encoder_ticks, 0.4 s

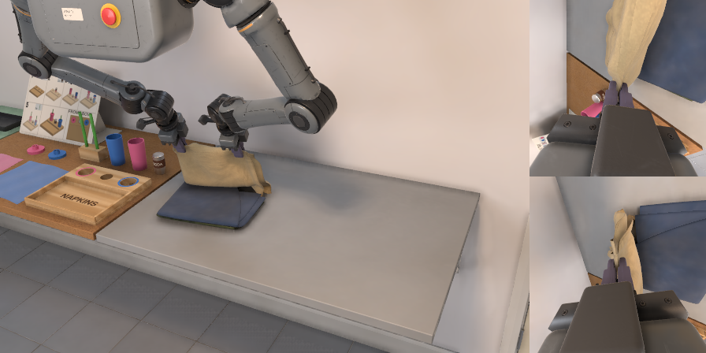R joints 14 31 -71 103 12 -65 147, 388 -74 180, 51 6 -86, -86 -9 -51, 7. L joints 29 38 -90 107 3 -71 2, 367 120 179, 50 6 -86, -86 -9 -51, 7. Torso joints 786. Base. Camera -970 -760 887, 81 36 -46, 38 -92 -4
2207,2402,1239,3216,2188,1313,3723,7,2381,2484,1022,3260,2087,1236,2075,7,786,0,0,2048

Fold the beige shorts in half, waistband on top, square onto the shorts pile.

2216,2405,1216,3215,2215,1316,3718,5,2398,2483,989,3260,2113,1233,2074,6,786,0,0,2048
